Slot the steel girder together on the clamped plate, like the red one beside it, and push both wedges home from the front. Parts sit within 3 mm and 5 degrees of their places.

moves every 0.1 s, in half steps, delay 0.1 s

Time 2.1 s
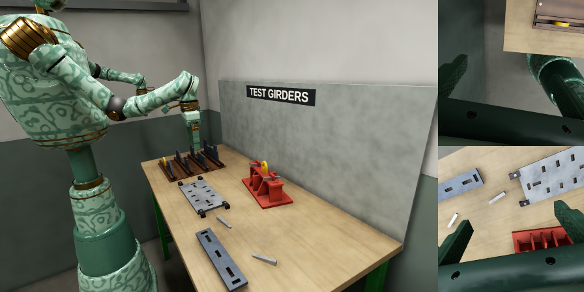C520 R471573451499600500469500595110e402535464 L373570624499600500532500405110e303496625

hold
R499500498
R498500491496500501500
R497500481491500502500
R494498467487502503500
R492498452480502505500
R491496440474502506500
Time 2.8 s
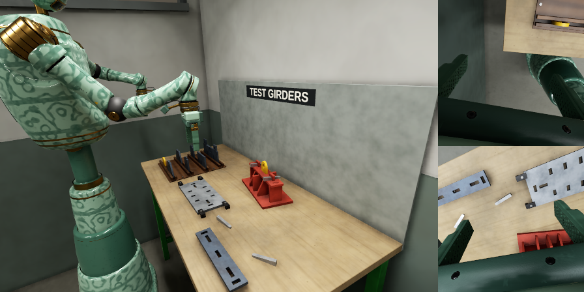C520 R470573449499600495469504595110e402535463 L373571624499600500532500405110e303496625

R487492429467504506500
R482486419463504509500
R478478410458504512500 L498498500
R476468401453506513500
R471456396447508515500
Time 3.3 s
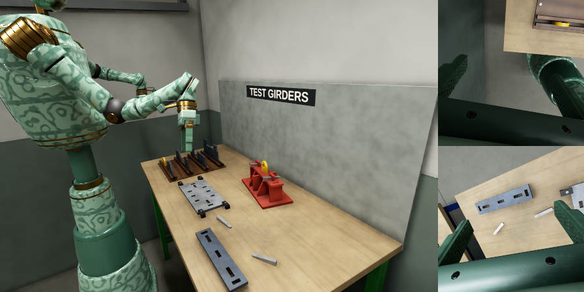C520 R466570427491593463470533590110e402537459 L372570624499600500532500405110e303496625

R467440395442508518500e503506474
R463424395439510519500e502508468
R459410401436512523500e501508465
R457394410432514524500e501506465
R455380426429516525500e499506465
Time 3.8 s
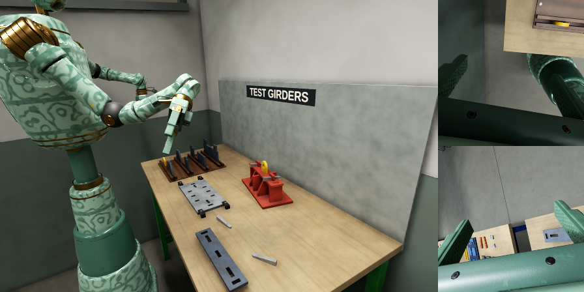C520 R458552399473558423468570564110e403539451 L372570624499600500532500405110e303495625

R455368443425518526500e499506463
R455360466423522528500e499506463
R459354490423524528500e500504461
R463354515421528527500e498502458
R467364541419532527500e498502458
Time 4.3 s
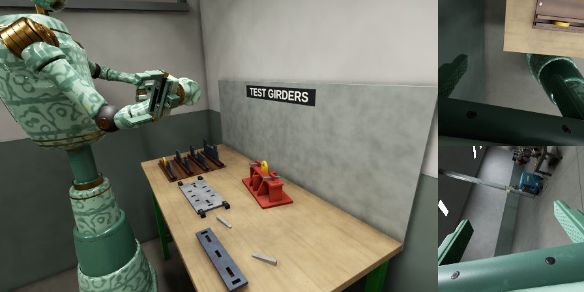C520 R446516387452490413456589514110e403540441 L372570624499600500532500405110e303495625

R472374567417534524500e496500458
R477388589416536520500e497500456
R482404609415538515500e496498451
R487426625412540512500e497496448
R488450635408542505500e494492443
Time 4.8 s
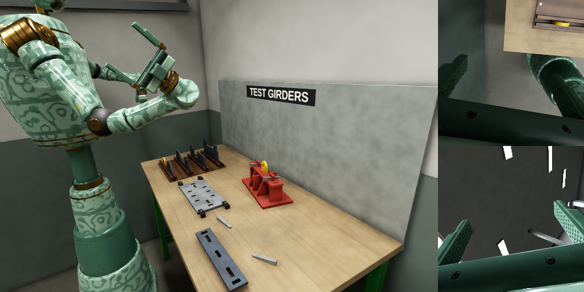C520 R439485406439430463437571468110e402540430 L372570624499600500532500405110e303495625

R489478640405544498500e495490439
R493506639405546492500e494488436
R498536630405546486500e493484432
R505562615404546481500e491478430
R515584593405546476500e491474432
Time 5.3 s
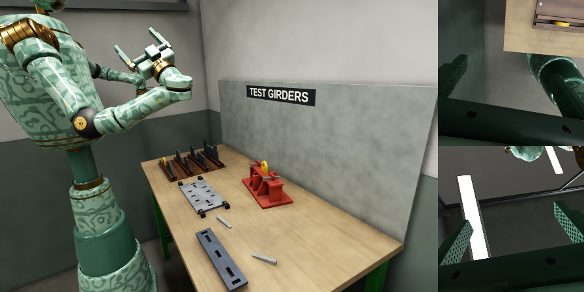C520 R437482443440439551421536450110e401537414 L372570624499600500532500405110e303495625

R525600564408544472500e490470433
R532606537413542467500e489468437
R539606510418538466500e488468441
R545600487425536464500e489468446
R547590469431532464500e490468452
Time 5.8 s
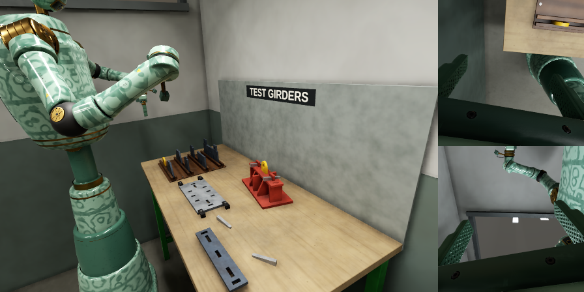C520 R443508458463515592411522461110e399530397 L372570624499600500532500405110e303495625

R546574456435526465500e493468457
R545558447440522468500e493468463
R543544445448520470500e494472467
R541532445456516472500e493474471
R534522449461512475500e495478478
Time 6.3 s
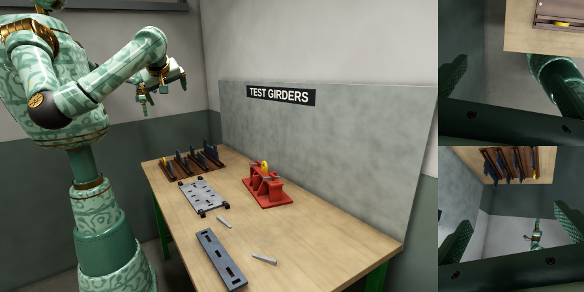C520 R456526446498570571411531467110e397522386 L372570624499600500532500405110e303495625

R528514456466510479500e494480482
R522508464473508483500e496484484
R518504472481506487500e497488489
R511502480488502491500e498494493
R505500489493502496500
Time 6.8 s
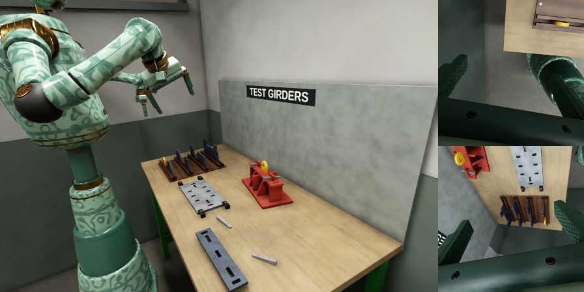C520 R464530435518586548414538465110e396517382 L372570624499600500532500405110e303495625

hold
R500498500500500500500
hold
hold
B501498500
B505492499
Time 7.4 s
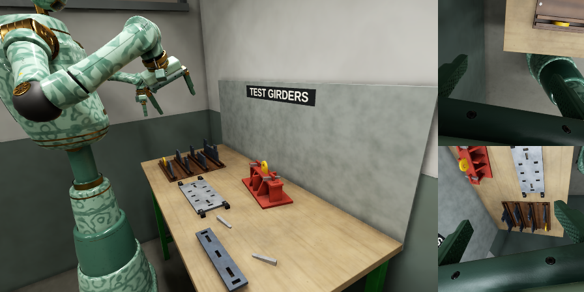C520 R464530434520587546415538464110e396516381 L372570624499600500532500405110e303495625

B511481499
B517471498
B522462498
B526455497
B528452497
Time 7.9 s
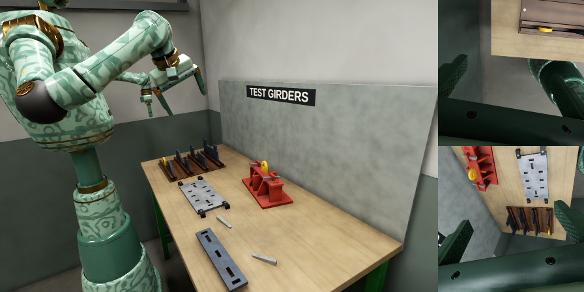C520 R476530422520587545415538465110e405516372 L385570613500600500532500405110e314495617

B528451497
B526454497
B524458498
B520465498
B515475498
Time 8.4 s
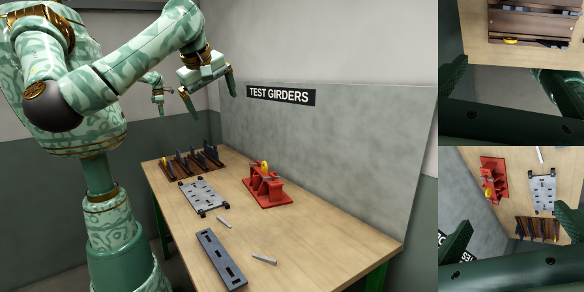C520 R497531401520587545414538466110e426516352 L408570593499600500531500405110e337495597

B508486499
hold
hold
hold
hold
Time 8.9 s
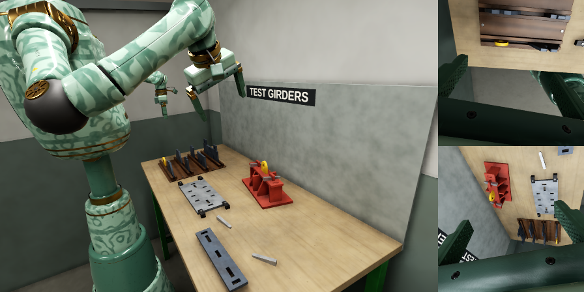C520 R501530398521587545414538466110e431516346 L412570589499600500531500405110e344495592

hold
hold
hold
hold
hold
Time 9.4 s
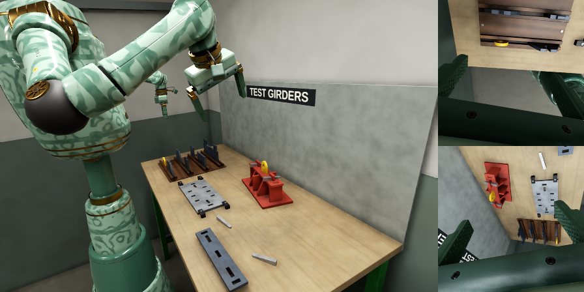C520 R501530397521587545414538466110e431516346 L413570589499600500531500405110e343495592

hold
R497512497495500503480 L502496500500506500460
R491526496490500506500 L503494503500512500460
R483544496483500508500 L505490505500520500460
R474562495477500511500 L506488508500528500463
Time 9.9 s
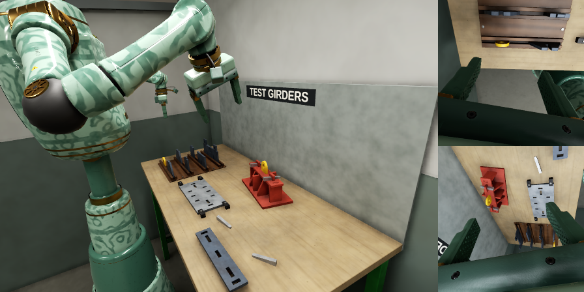C520 R500534397518589541413534464090e431516346 L413570590499600500525500403069e344495592

R471574493470500513500e498476483 L508486510500532500500
R471578491467500514500e505466481 L508484510500534500500
R470584490469500515500e511474490 L508482510500536500500
R469588492469500515500e514488502 L508482510500536500500
R473586493472498513500e519492507 L508484510500536500500
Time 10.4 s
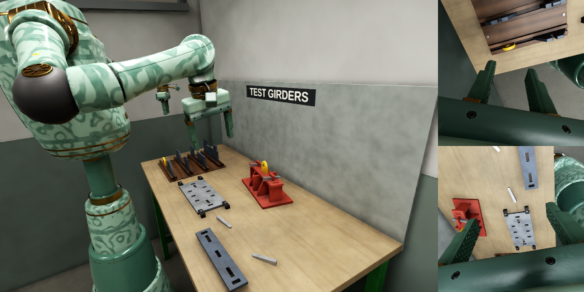C520 R492556395506599514410512457090e432511343 L415565592499600500493500400040e345495592

R479578495479498509500e518496509 L510484511500536500500
R485562494488500505500e510504509 L510484511500536500500
R492540498493500502500 L508484508500536500500
R496520499498500501500 L506484508500536498500
L508484510500536498500
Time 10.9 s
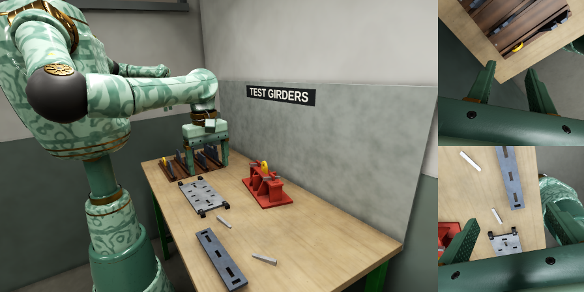C520 R488572394500600500410500456090e435511345 L418561595499600500460500408040e346496592

L508484510500534500500
L508486510500534500500
L508486510502536500500
L510486511502536500500
L508488510500536500500
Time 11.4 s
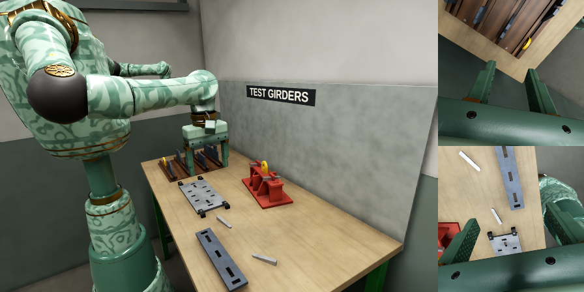C520 R488573394500600500410500456090e435511345 L420557598500600500431500427040e348497592

L508488510500536500500
L508492510500534500500
L508496508500530500500
L505502505500522498500
L503504503500514498500
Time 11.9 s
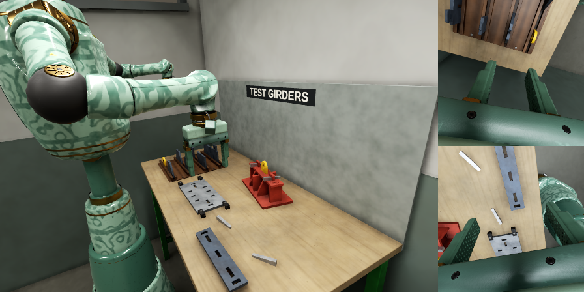C520 R488573394500600500410500456090e435511345 L422555601500600500413500452040e350499592

L501504502500506500500
hold
hold
hold
R500502500 L498500500
R500508500e502504499 L498508500e500506500
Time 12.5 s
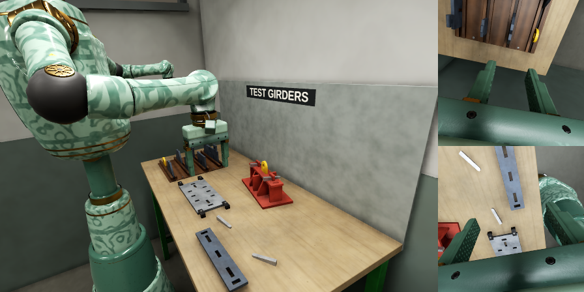C520 R488573394500600500410500456090e435511345 L422556601500600500410500455040e351500592

R500516500e503510497 L500516500e500510502
R500524500e503520497 L500526500e501514504
R500534500e503530497 L500534500e499520504
R498542500e502536499 L498542500e499530504
R498548500e500540498 L498548500e500536502
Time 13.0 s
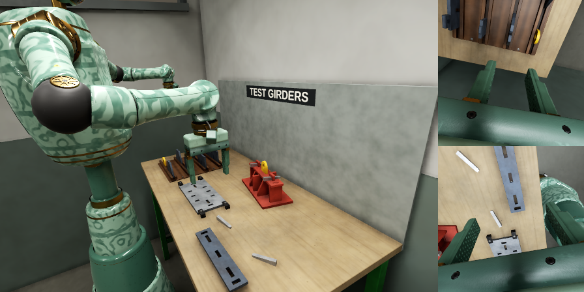C520 R488580394500600500410500456090e435516345 L422563601500600500411500455040e351503593

R500552500e502542500 L500552500e501538502
R500550500e502542500 L500550500e501538502
R500544500e500540498 L500542500e500536502
R500540500e500540498 L500540498e500536502
R500540500e502540499 L500542500e501536502
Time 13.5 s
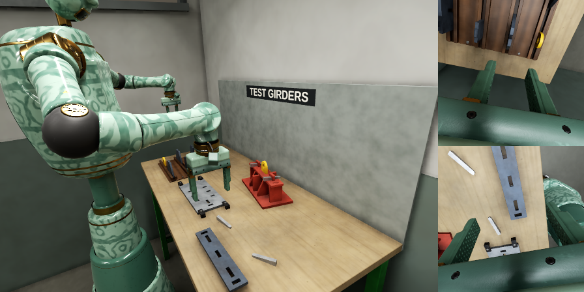C520 R488593394500600500410500456090e436527345 L422576601500600500411500455040e351513593

R498542500e502540499 L498542500e501538502
R498544500e500540498 L498544500e500540502
R500542498e502540499 L500542500e501538502
R500542498e502540499 L500542500e501538502
R500544500e502542499 L500542500e501538502
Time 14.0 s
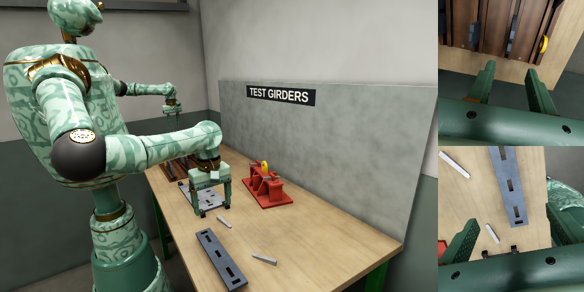C520 R488605393500600500410500456090e436538344 L422588601500600500411500455040e351524594

R500544500e502542499 L498544500e501538502
R500544500e502542499 L498544500e501538502
R498542500e502540499 L500544500e501538502
R498542501e502540499 L500544500e501538502
R500542500e502540499 L500542500e501536502
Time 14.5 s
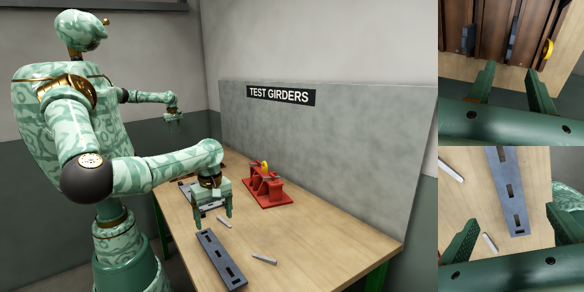C520 R488617393500600500410500456090e437549344 L422601601500600500411500455040e351534594

R500542500e502540499 L500540500e501534502
R500540500e502538499 L500538500e501534502
R500540500e504536499 L500538500e501532502
R500538500e504536499 L498540500e501532502
R500536500e503536497 L498538500e501532502
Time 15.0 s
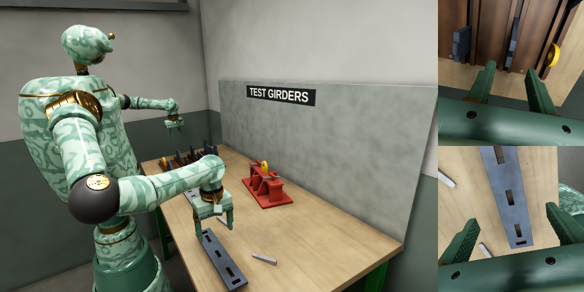C520 R488628394500600500410500456090e438559343 L422612601500600500411500455040e351543595

R499540498e503536497 L500540498e503532503
R499540498e503536497 L500538500e503530503
R500534500e505534497 L500532500e501526504
R500524502e505528495 L498524500e501520504
R498514500e503516497 L498516500
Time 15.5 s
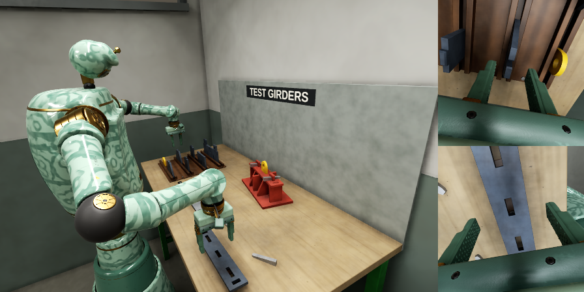C520 R488638394500600500410500456090e439569342 L422622601500600500411500455040e352552596

hold
hold
hold
hold
hold
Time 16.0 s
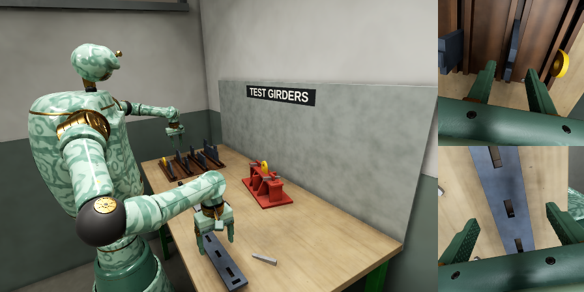C520 R488639393500600500410500456090e439571342 L422623601500600500411500455040e351553596

L499518504
L498538508
L499560506
L499572504
L498566500
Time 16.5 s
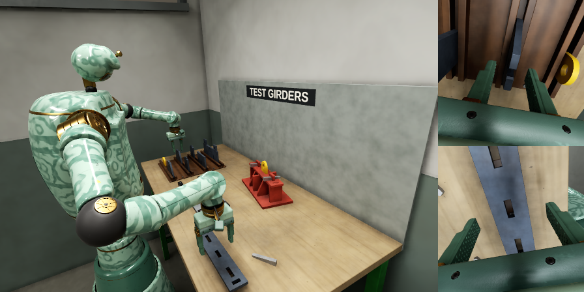C520 R488639393500600500410500456090e439571342 L422632602500600500411500455040e352557596

R500500500 L498546500
L500522500
hold
L500500500
L500500500500500500460
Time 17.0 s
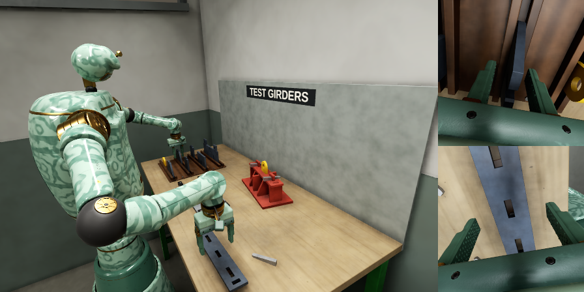C520 R488639393500600500410500456090e439571342 L422641602500600500411500455040e354563594

hold
hold
hold
L500496500
L500484500
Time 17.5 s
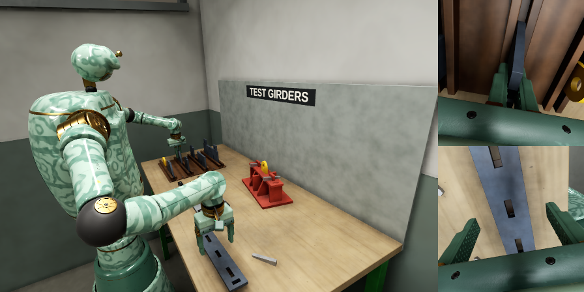C520 R488639393500600500410500456090e439571342 L422641602500600500411500455010e354563594

L500466500
L500446500
L501430496
L503414488500496500500
L508402475500490500500
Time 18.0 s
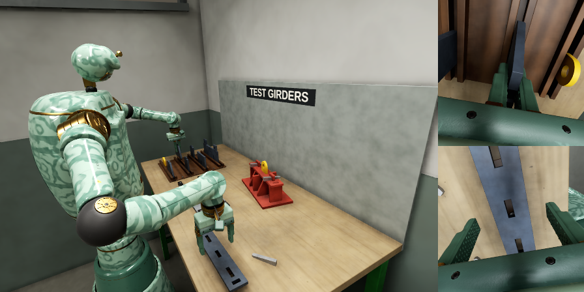C520 R488639394500600500410500456090e439571342 L422629602500600500411500455010e352557596

L518406455500482500500
L527422435500476500500
L534448416500470500500
L539472405500464500500
L542492399498462500500
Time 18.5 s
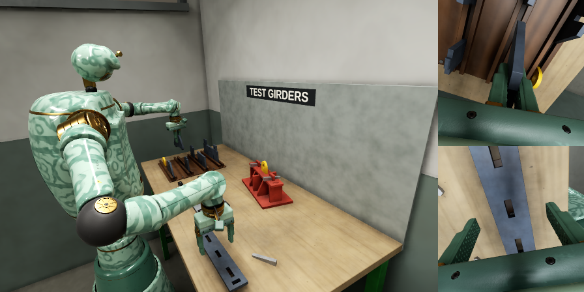C520 R488639394500600500410500456090e439571342 L429610586500600501422500437010e356556596

L543506397498462500500
L540514399498462500500
L540516401498462500500
L540516401498462500500
L538516400500462500500
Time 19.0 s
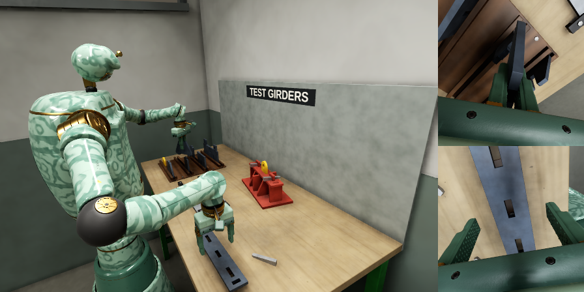C520 R488639394500600500410500456090e439571342 L439613562499600500447500415010e375568593

L538516400500462500500e582534461
L540516401498462500500
L540516401498462500500
L538516400500462498500
L538518400499462498500e573520440
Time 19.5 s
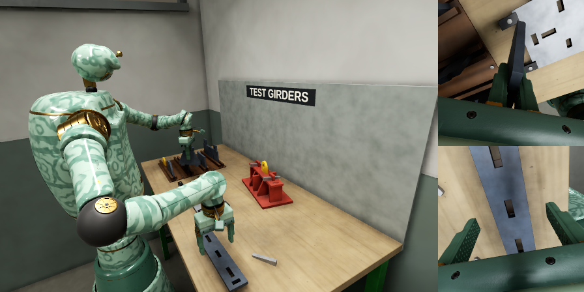C520 R488639394500600500410500456090e439571342 L452619532499600500483500401010e398576582

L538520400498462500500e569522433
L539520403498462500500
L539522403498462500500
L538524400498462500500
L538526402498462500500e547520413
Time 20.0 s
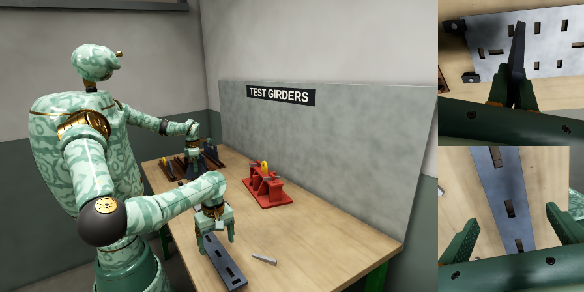C520 R488639393500600500410500456090e439571342 L463626506499600500518501402010e417581564

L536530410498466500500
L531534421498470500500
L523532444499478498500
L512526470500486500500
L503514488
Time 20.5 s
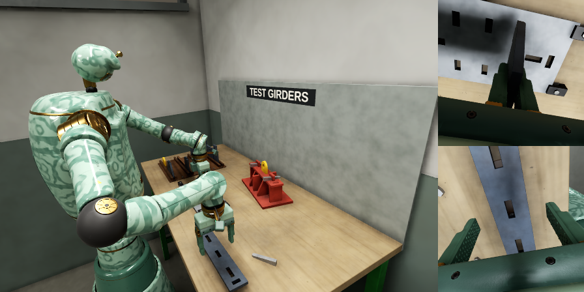C520 R488639393500600500410500456090e439571342 L471636486500600500543500410010e427585543

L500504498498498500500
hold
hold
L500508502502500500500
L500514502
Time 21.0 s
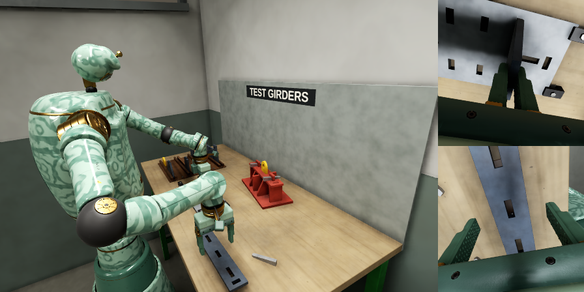C520 R488639393500600500410500456090e439571342 L472637485500600500545500411010e427586541

L498518501
L498516501
L498514501
L500514502
L500512502
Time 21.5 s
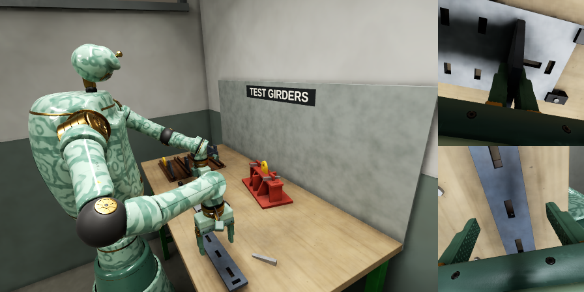C520 R488639393500600500410500456090e439571342 L472641485500600500545501410010e426588540

L500508502
hold
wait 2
L498506501500500500522
hold
hold
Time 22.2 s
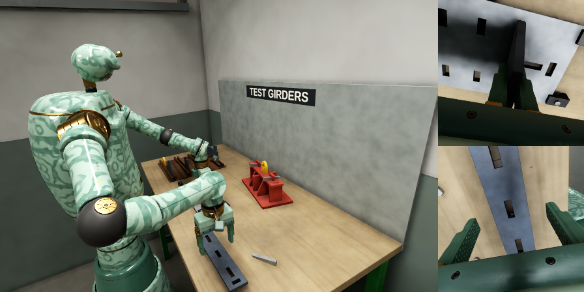C520 R488639393500600500410500456090e439571342 L472642485499600500545501410018e425589540

L500500500
L500490500
L500474500
L500454500
L498434500
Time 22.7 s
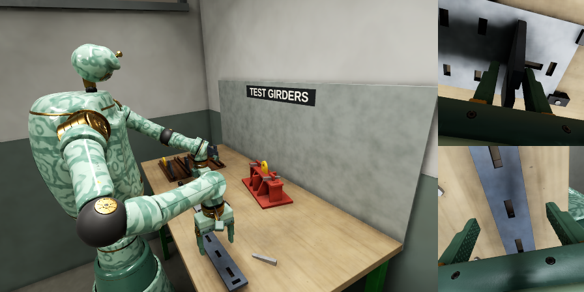C520 R488639393500600500410500456090e439571342 L472641485500600500545501410032e426588540

L491430510500506500508e515466520
L481438526500516500500e504472534
L469456541500526500500e491480549
L459474554501532502500e479490559
L454486558501536502500e470500560
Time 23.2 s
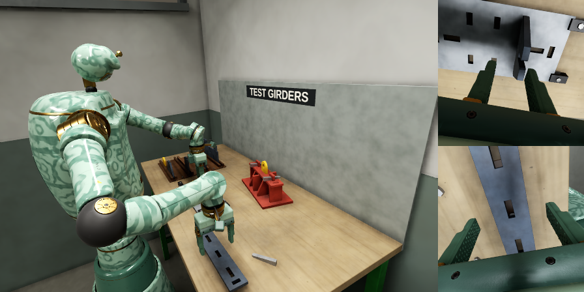C520 R488639393500600500410500456090e439571342 L468625490501600500535500406040e427580549

L453490560500538502500
L453492560500540502500
L453494560500540500500
L453496560502538500500
L453498560501538502500e446506548
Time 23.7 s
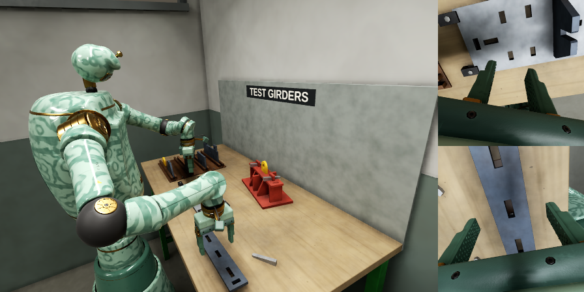C520 R488639393500600500410500456090e439571342 L456622506500600500500500400040e417580565

L453498560500538502500
L453498560500538500500
L453498560502538500500
L454498558501538502500
L454498558501538502500e430500538
